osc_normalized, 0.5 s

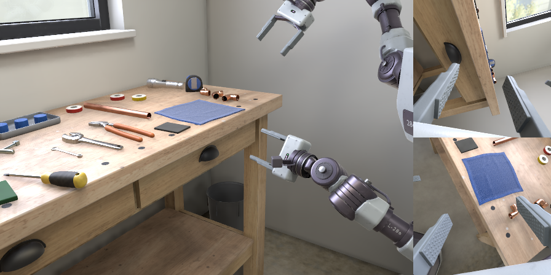R 416 -389 380, 67 4 -74, 44 -82 36, 104. L 530 -124 138, 51 -86 7, -45 -20 87, 69. Camera 813 847 523, -13 -93 -34, -99 15 -3

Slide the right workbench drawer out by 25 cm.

[-0.001, -0.002, -0.001, 0.000, 0.000, 0.000, -1.00, 0.077, -0.511, -0.350, -0.236, 0.396, 0.190, -0.17]
